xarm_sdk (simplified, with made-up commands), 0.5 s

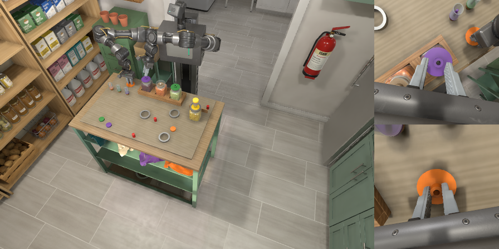R 356 -378 34, 0 0 -100, -13 -99 0, 20. L 403 -197 214, 21 -29 -94, -81 -58 0, 31. Base. Camera 1609 432 1341, -58 -15 -80, -24 97 -1
right.set_servo_cartesian([356.2, -378.0, 34.0, 180.0, 0.0, -7.3])
right.set_gripper_position(154)
left.set_servo_cartesian([402.6, -196.7, 213.8, -179.7, -20.7, -54.6])
left.set_gripper_position(237)
base.move(0.0, 0.0, 0.0)

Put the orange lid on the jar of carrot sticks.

right.set_servo_cartesian([356.4, -377.6, 46.7, 179.9, 0.1, -7.3])
right.set_gripper_position(123)
left.set_servo_cartesian([449.1, -128.8, 196.3, -180.2, -15.1, -32.1])
left.set_gripper_position(553)
